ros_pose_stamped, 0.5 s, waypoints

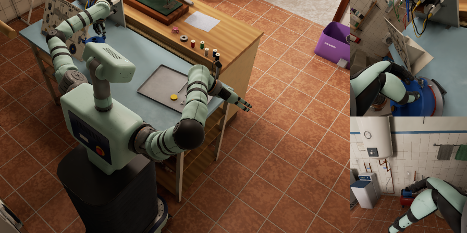R 369 -392 480, 68 -20 -71, -27 -96 2, 81, tips 13 -10 103, 18 89 104, 3 90 105. L 488 547 257, 1 -18 -98, 3 -98 18, 25, tips 12 -21 104, 20 -58 105, 6 -58 105. Base. Camera -447 -715 1438, 49 38 -79, 63 -78 1
right_pose: {position: {x: 0.3687, y: -0.3920, z: 0.4800}, orientation: {x: 0.916, y: -0.120, z: 0.377, w: 0.059}}
right_gripper: {position: 0.0806}
right_thumb: {thumb_x: 0.0126, thumb_y: -0.0103, thumb_z: 0.1033}
right_index: {index_x: 0.0178, index_y: 0.0890, index_z: 0.1043}
right_middle: {middle_x: 0.0034, middle_y: 0.0897, middle_z: 0.1053}
left_pose: {position: {x: 0.4882, y: 0.5468, z: 0.2575}, orientation: {x: 0.996, y: 0.014, z: 0.003, w: 0.092}}
left_gripper: {position: 0.0249}
left_thumb: {thumb_x: 0.0125, thumb_y: -0.0206, thumb_z: 0.1044}
left_index: {index_x: 0.0202, index_y: -0.0582, index_z: 0.1052}
left_middle: {middle_x: 0.0058, middle_y: -0.0579, middle_z: 0.1054}
base: {forward: 0.0000, left: 0.0000, turn_left: 0.000}

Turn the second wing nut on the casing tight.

right_pose: {position: {x: 0.3691, y: -0.3923, z: 0.4797}, orientation: {x: 0.916, y: -0.120, z: 0.377, w: 0.058}}
left_pose: {position: {x: 0.4906, y: 0.5500, z: 0.2448}, orientation: {x: 0.989, y: -0.118, z: -0.011, w: 0.088}}
left_gripper: {position: 0.0247}
left_thumb: {thumb_x: 0.0125, thumb_y: -0.0207, thumb_z: 0.1044}
left_index: {index_x: 0.0203, index_y: -0.0575, index_z: 0.1052}
base: {forward: 0.0000, left: 0.0001, turn_left: 0.000}
